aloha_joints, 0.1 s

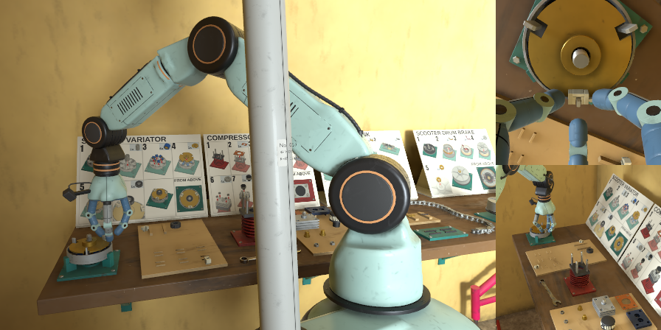R joints -40 38 81 -7 53 51, 439 376 71, 2 2 -100, 99 -13 2, 27, tips 0 -23 146, 20 12 147, -16 9 145. Torso joints 254. Base. Camera -444 421 411, 88 -42 -20, -43 -90 1
[-0.693, 0.668, 1.408, -0.129, 0.921, 0.893, 0.19, 0.000, -0.023, 0.146, 0.020, 0.012, 0.147, -0.016, 0.009, 0.145, 0.254, 0.000, 0.000, 0.000]

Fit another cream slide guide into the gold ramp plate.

[-0.693, 0.668, 1.408, -0.129, 0.921, 0.893, 0.21, 0.000, -0.023, 0.147, 0.021, 0.013, 0.147, -0.020, 0.012, 0.146, 0.254, 0.000, 0.000, 0.000]
